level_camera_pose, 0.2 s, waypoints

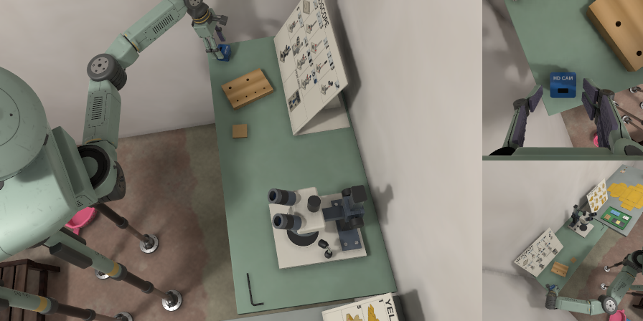R -202 1242 1039, 25 97 -6, -22 0 -97, 70. Base. Camera 1295, -9 90 42, 100 10 0
R449811510525597494478500403070 B500500500

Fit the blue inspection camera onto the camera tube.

R451815509
